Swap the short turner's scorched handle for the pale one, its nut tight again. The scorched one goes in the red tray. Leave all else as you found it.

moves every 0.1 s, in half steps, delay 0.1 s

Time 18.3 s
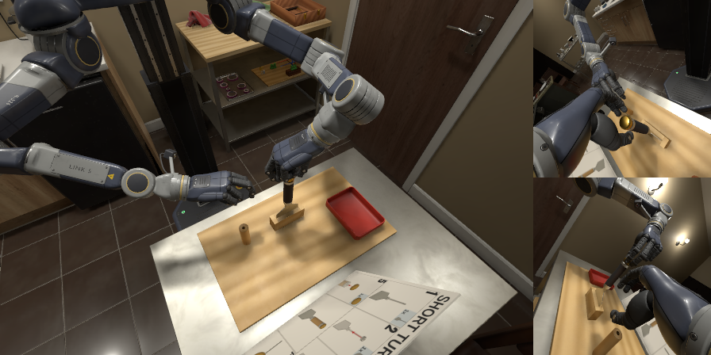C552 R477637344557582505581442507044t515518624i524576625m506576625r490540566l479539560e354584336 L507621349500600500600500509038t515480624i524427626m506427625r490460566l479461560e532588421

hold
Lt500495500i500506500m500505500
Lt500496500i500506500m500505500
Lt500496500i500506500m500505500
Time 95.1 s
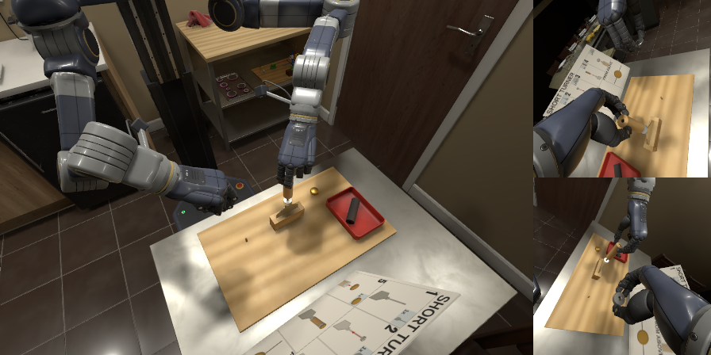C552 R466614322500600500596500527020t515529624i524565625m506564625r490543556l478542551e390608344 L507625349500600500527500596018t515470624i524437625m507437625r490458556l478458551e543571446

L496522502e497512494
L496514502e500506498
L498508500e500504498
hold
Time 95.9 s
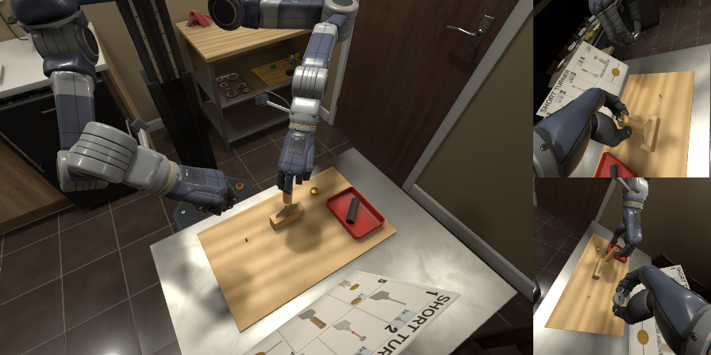C552 R466614322500600500596500527020t515529624i524565625m506564625r490543556l478542551e390608344 L507629349500600500527500596018t515470624i524437625m507437625r490458556l478458551e543572446

L498498502500502500500t499500500i500501500m500501500
Lt500501500i500498500m500498500
Lt500502500i499497500m501497500
L498490500t501503500i500496500m500496500
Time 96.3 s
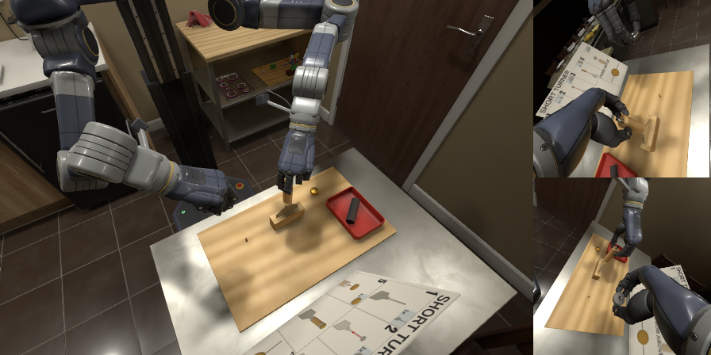C552 R466614322500600500596500527020t515529624i524565625m506564625r490543556l478542551e390608344 L507629349500600500528500596023t515473624i524435625m507435625r490458556l478458551e543572446

L498478500500498500500t500508500i500492500m500492500r500501502l500501501
L496460502t500510500i500490500m500490500r500503503l501502505
L498446504t500507500r500501506l500501503
L505434508500502500500l501501505
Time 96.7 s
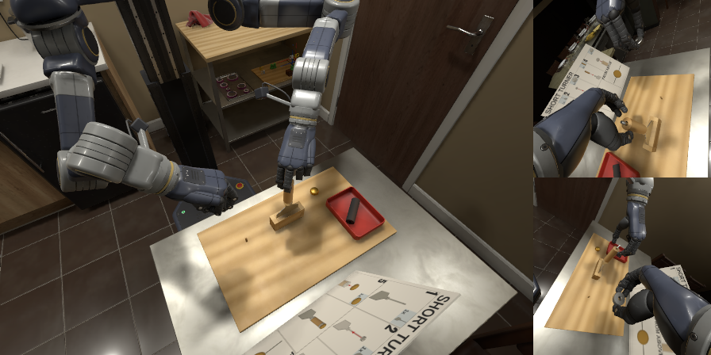C552 R466614322500600500596500527020t515529624i524565625m506564625r490543556l478542551e390608344 L507621349500600500527500596042t515482624i524425625m507425625r490460560l478460554e543569447

R498498502 L516434514500506500500t500501500r500501503l500501504e503472512
R505498508 L541460530500514500500r500500502e503496530
R516498514500504500500 L567488547500524500500r500500502l500501502e503522548
R533498525500508500500 L580506556500528500500r500500502e501532548
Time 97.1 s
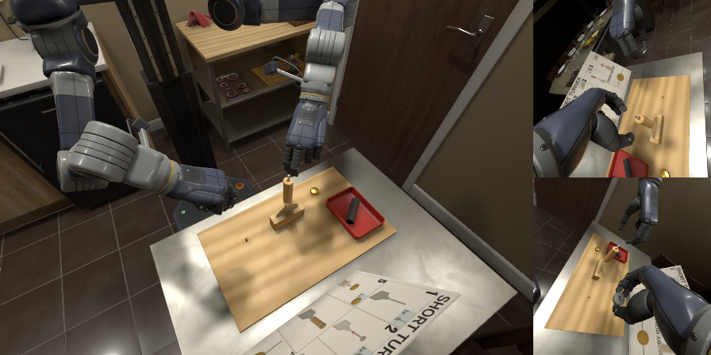C552 R468614323500600500596500526020t515529624i524565625m506564625r490543556l478542551e391608344 L516612355500600500537500593044t515483624i524424625m507424625r490460564l478461558e544568454

R548500535500510500500 L580510556500528500500r500500502l501500501e498534540
R563500543498512500500 L572510551500526500500e497528530
R574498550500514498500 L563510545500522500500e496522523
R578498554500516498500 L554508538502520500500e497514512
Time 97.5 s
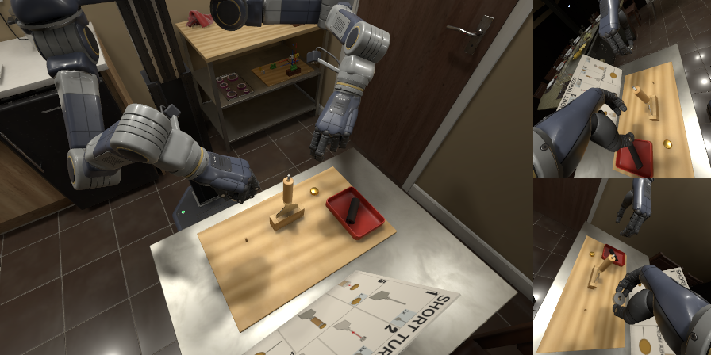C552 R482614332500600500598500518020t515529624i524565625m506564625r490543556l478542551e398608346 L533615366500600499554501584044t515483624i524424625m507424625r490460565l479461559e544574463

R578498554500516498500 L546506533502516500500r500500501e498508504
R572500551500514498500t501510498 L535504524500512500500e500506498
R565500547500514500500t501511498i499494499m500496499l500500499 L526504519500510500500e500504498
R555500540500512500500t501512497i499493499 L518502514502508498500
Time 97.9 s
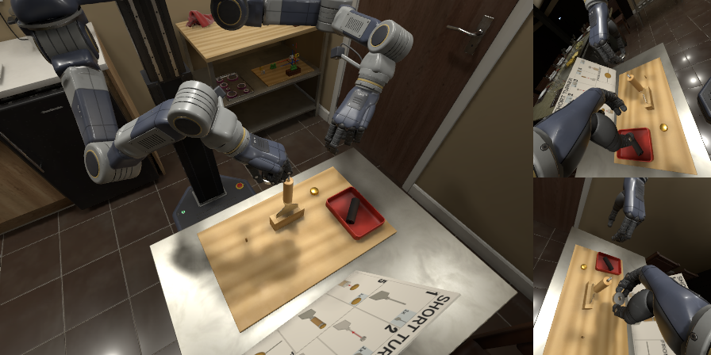C552 R498614343499600500600501506020t515530625i524565625m506564625r490543556l478542551e409605349 L541616371499600499563501578044t515483624i524424625m507424625r490460566l479461559e543576464

R546500533500510498500i499493498r500501499 L509500509
R533508525500506498500t501510497 L500498504
R518514516500504498500t501508498i499494498m500497499 L496498502500500500500
R507512507 L496498500
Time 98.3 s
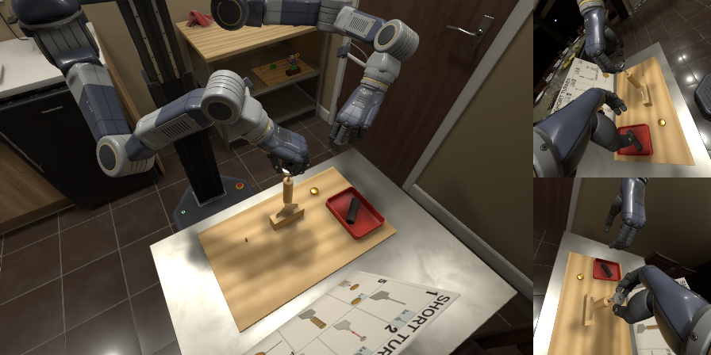C552 R507616349500600500600500501020t515530625i524565625m506565626r490543556l478542551e414604352 L543617373500600500564500577044t515483624i524424625m507424625r490460566l479461559e543575464

R500510502l500500501
Rr500500501
hold
hold
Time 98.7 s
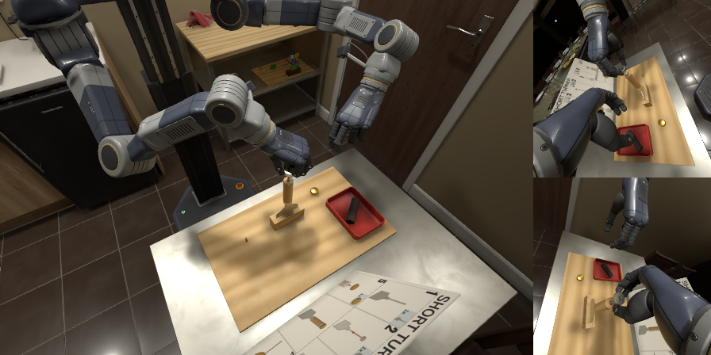C552 R507618349500600500600500501020t515530625i524565625m506565626r490543556l478542551e414605352 L543617372499600500564500577044t515483624i524424625m507424625r490460566l479461559e543575464

hold
R496502500
R494504501
R494508501
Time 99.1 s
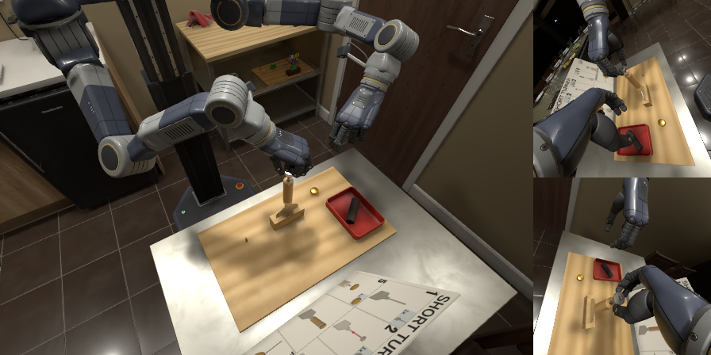C552 R507618349500600500600500501020t515530625i524565625m506565626r490543557l478542551e414605352 L543617372499600500564500577044t515483624i524424625m507424625r490460566l479461559e543575464

R496508500
R496508500
R496506500
R496504500
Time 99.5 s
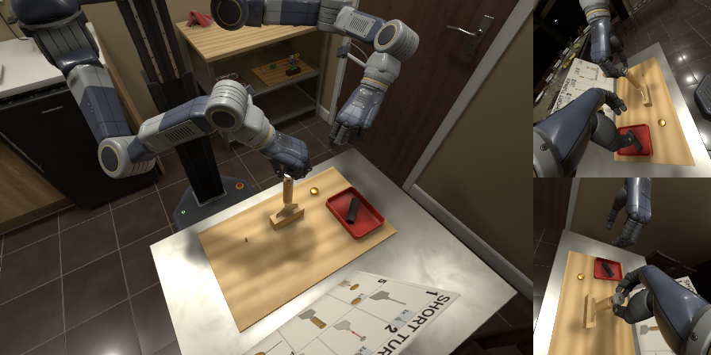C552 R507620349500600500600500501020t515530625i524565625m506565626r490543557l478542551e413606353 L543617372499600500564500577044t515483624i524424625m507424625r490460566l479461559e543575464

R496504500
hold
hold
hold
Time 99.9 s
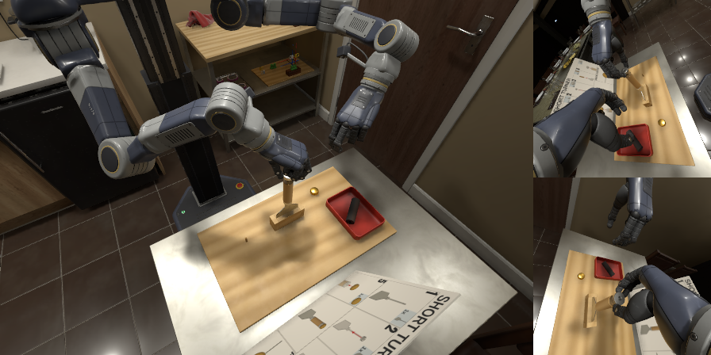C552 R507621349500600500600500501020t515530625i524565625m506565626r490543557l478542551e413607353 L543617372499600500564500577044t515483624i524424625m507424625r490460566l479461559e543575464

R498500502 L494504503500496500500
R498504502 L492512505500488500500
R496508502 L491524509500478500500
R496510500 L487536511500468498500
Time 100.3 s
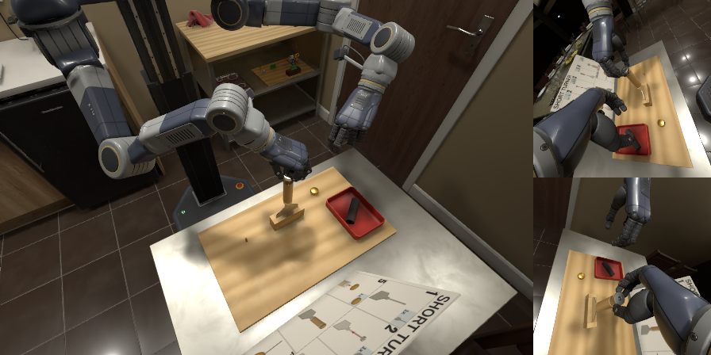C552 R507622349500600500600500501020t515530625i524565625m506565626r490543557l478542551e413607353 L542620373499600500557500582044t515483624i524424625m507424625r490460566l479461559e543577467

R496510500 L481550514500456498500e489518545
R496510500 L480558516500448500500e486516552
R496508500 L478564517500444500500e485516546
L477566515500444498500e486516538
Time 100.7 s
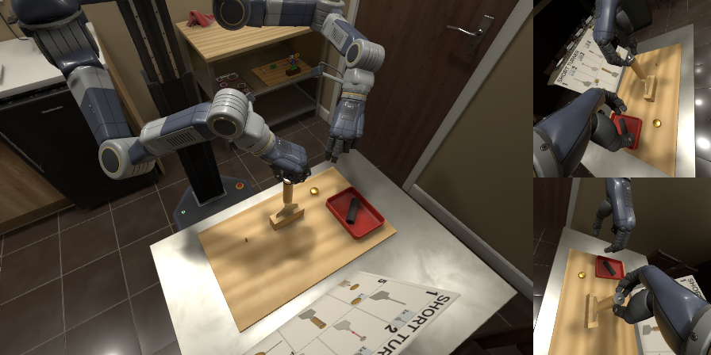C552 R507625349500600500600500501020t515530625i524565625m506565626r490543557l478542551e412608353 L539632376500600501523499597044t515483624i524424625m507424625r490460566l479461559e540581478

R498502500 L477570509498444498500e488518523
L478570504498444500500e489530509
L480568498500448500500
L481564492500452500500
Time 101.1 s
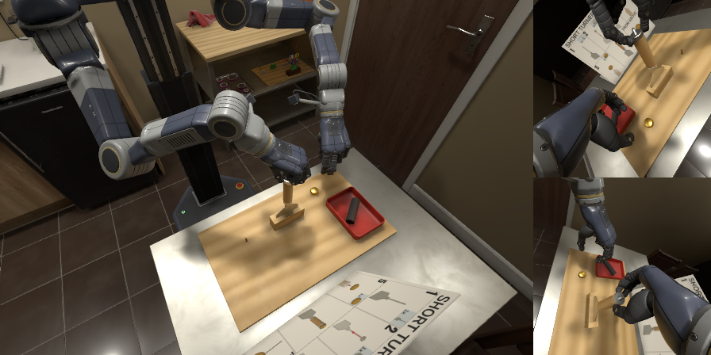C552 R507625349500600500600500501020t515530625i524565625m506565626r490543557l478542551e412609353 L534648377500600500482500598044t515483624i524424625m507424625r490460566l479461559e537588481

L485558488500460498500
L487552487500466498500
L489542489500472498500
L491532493500478498500
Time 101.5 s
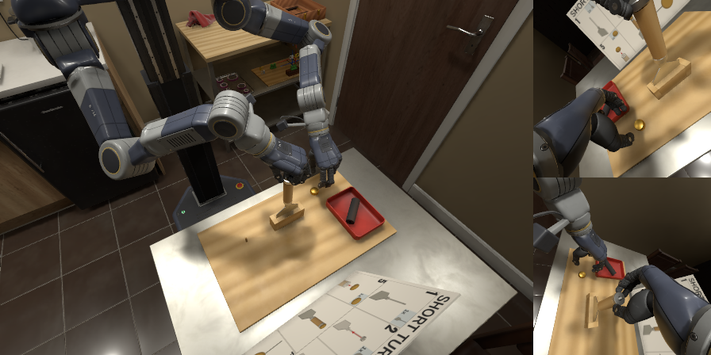C552 R507625349500600500600500501020t515530625i524565625m506565626r490543557l478542551e412609354 L532660375500600500457500590044t515483624i524424625m507424625r490460566l479461559e532602477

L494520497500486500500
Rt502509498l501500500 L496512498500492500500
hold
L498500500
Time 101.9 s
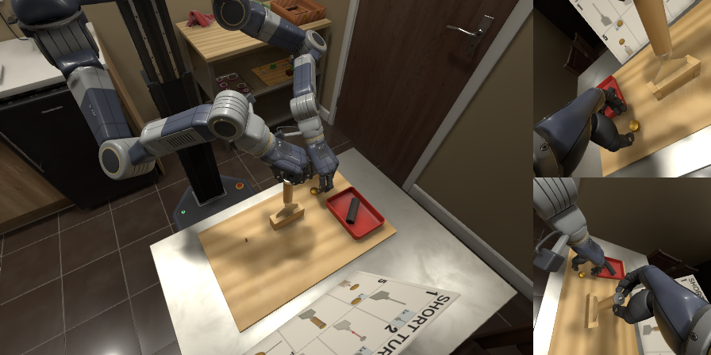C552 R507625349500600500600500501020t515530625i524565625m506565626r490543557l478542551e412609354 L531663374500600500450500587044t515483624i524424625m507424625r490460566l479461559e529606475

hold
hold
Rt501504499i500497499m500498499 L496506500500498500500t500497500i500502500m499502500
R496498502500502500500t499500500i500499500m500499500 L496514500t500492499i500504499m499504499r500499498l500500499
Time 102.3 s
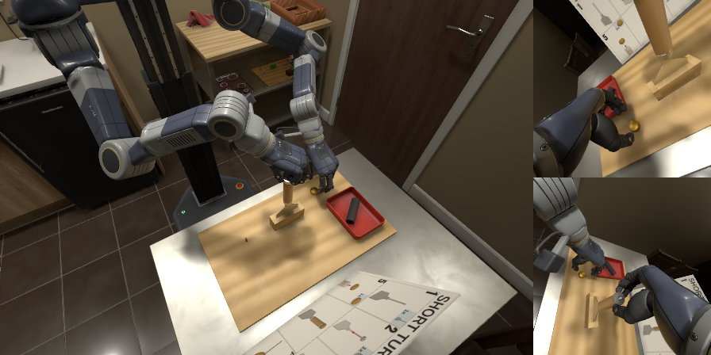C552 R507625349500600500600500501021t515529625i524565625m506565626r490543557l478542551e412609354 L531664374500600500450500586043t515482624i524424625m507424625r490460566l479461559e529607475

Rt500498500i500501500m500502500 L496524500t500497500i500502500m500502500r500499500l500500501e496506496
R496498500t500498500i500503500m500503500 L498532502t500493499i500504500m500504499r500500499l500500499e496508496
R498492500t500497500i500504500m500504500 L498532502t500502500i500500501m500500501r500500501l500500501e494512497
R498484500t500492500i500508500m500508500r500499502l500499501 L498526500m500499500e492512497
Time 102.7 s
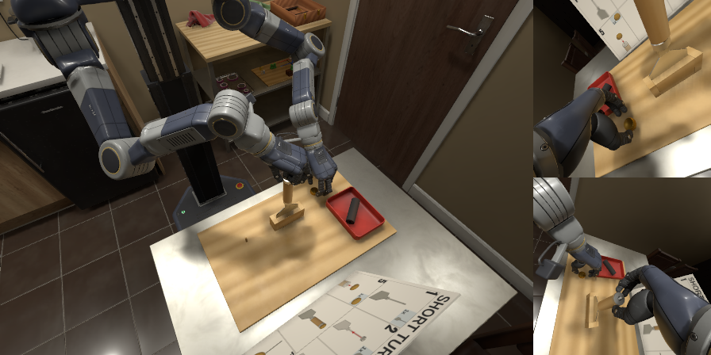C552 R507625349500600500600500500026t515527625i524568625m506567626r490543557l478542551e412608353 L531670374500600500450500586033t515476624i524428625m506428625r490460565l479461559e528609475

R496472500500498500500t500490500i499508500m500509500l500498504 L498516500e494508497
R496464500r500497504l500499503 L498510500e498504496
R496464502r500499503l501499506 L498504502
R496470502t500499500i500501500r500497504
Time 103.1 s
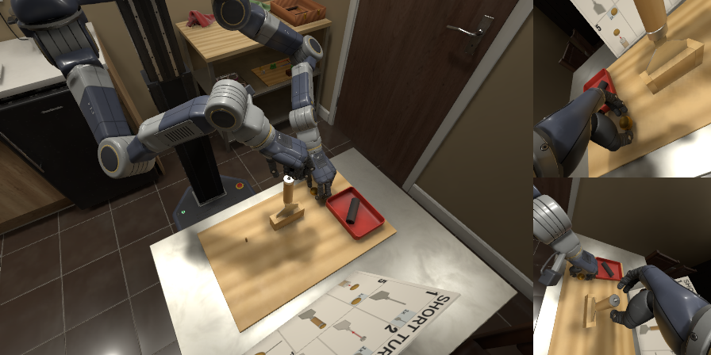C552 R507618349500600500600500501044t515517625i523576626m506576626r490541561l478540555e414605352 L531673374500600500450500586037t515479624i524427626m506426625r490459566l479461560e527610475

R498478502r500498503l501499504
R498488500r500499503
R498494500l500500501
hold
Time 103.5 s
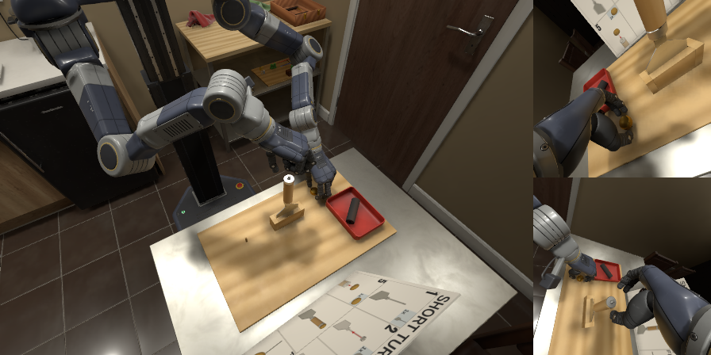C552 R507615349500600500600500501044t515517625i524576626m506576626r490539564l479539559e415603351 L531673374500600500450500586037t515479624i524427626m506426625r490459566l479461560e527610475

Rr500501501
Rr500501501
Rr500501501 Lt500497500i500506499m500504500
Lt500496500i500507499m500505500
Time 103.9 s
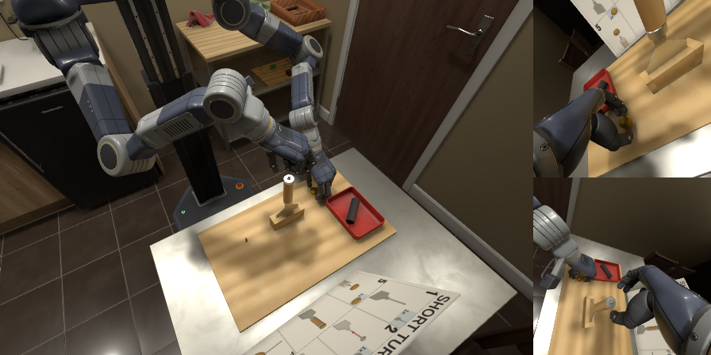C552 R507615349500600500600500501044t515517625i524576626m506576626r490540565l479539560e415603351 L531673374500600500450500586036t515479624i524428626m506427625r490459566l479461560e527610475

hold
Lt500497500i500504500m500505500
Lt500497500i500504500m500505500
Li500504500m500505500
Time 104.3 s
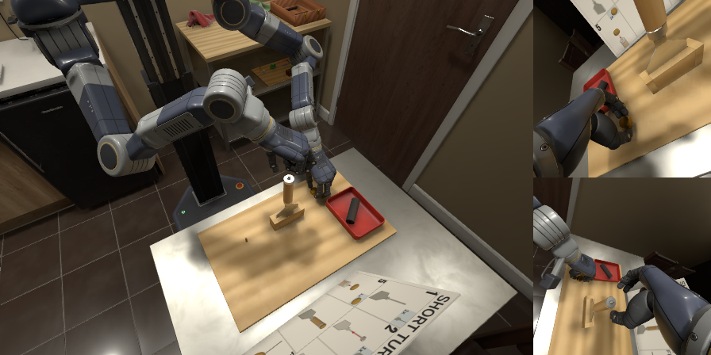C552 R507615349500600500600500501044t515517625i524576626m506576626r490540566l479539560e415603351 L531673374500600500450500586025t515475624i524435625m506434625r490459566l479461560e527610475

Lt500497500i500499500m500505500
Lt500502500m500505500
Lt500498500i499502500m500501500
Lt500492498i499505499m500502498r500500498l500500498
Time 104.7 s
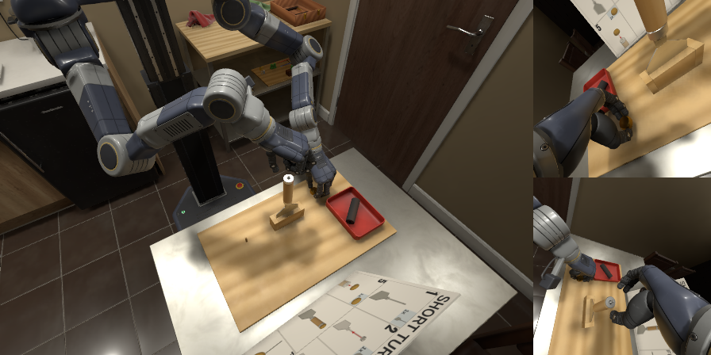C552 R507615349500600500600500501044t515517625i524576626m506576626r490540566l479539560e415603351 L531673374500600500450500586025t515476624i524435625m506437626r490459566l479461560e527610475

Lt500490498r500500497l501500497
R496498500 Lt500492499
Lt501492499i500504499m500503499r500500497l501499497
Lt501491498i500505499m500504499r500500497
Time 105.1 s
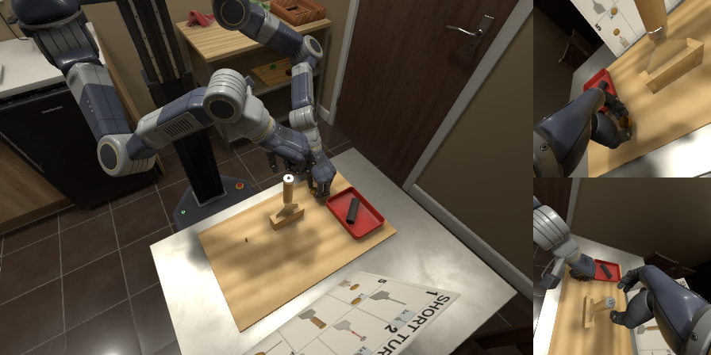C552 R507615349500600500600500501044t515517625i524576626m506576626r490540566l479539560e415603351 L531673374500600500450500586022t515473624i524436625m506436625r490460563l479461557e527610475

Ll500500498
R496498500 Lt501489497i499507498m500506498r500500497l500500498
R488496499500500496500 L498490500l500500498
R478494498499500494500 L496480500r500499497l500499498
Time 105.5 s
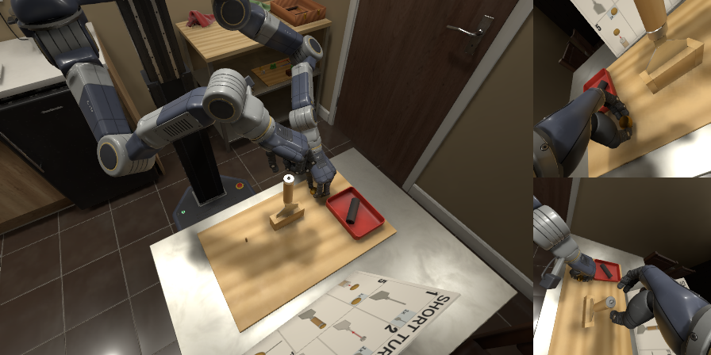C552 R506615349501600500600499501044t515517625i524576626m506576626r490540566l479539560e414604351 L531673374500600500450500586021t515473624i524437625m506437625r490460559l479460554e527610475

R459490494501498488500 L496466500500496498500l500499498
R443488492500498482500 L496450500500490498500t502488497r499499498l500499498
R422486488501496476500 L494428503500484500500e511488491
R410492486503496470500 L490410501500478500500t502487497i498507498m499506498r500499499l500499499e516484482
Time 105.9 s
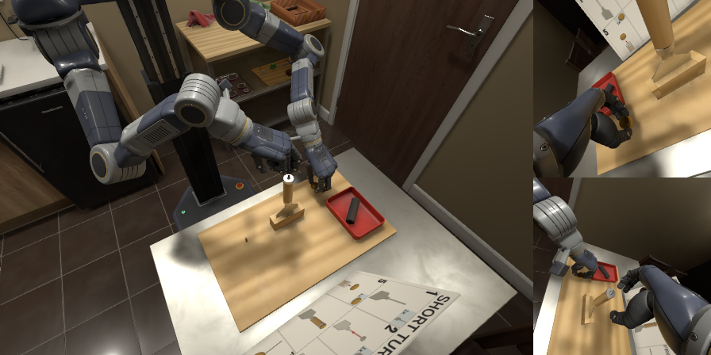C552 R495613347514599500599486502044t515517625i524576626m506576626r490540566l479539560e402613352 L531662374500600499444501583021t516473624i524437625m507437625r490459557l478459552e528608475

R414520487502494464500 L488400497500468500500t501486497i498508498m499507498e518486464
R427550492502494462500 L485396494500458500500t501486496r500499499e522488439
R447566496502496466500 L482396484502444500500r499499499e524486403
R468570499503496472500 L477402476502434500500e518480371
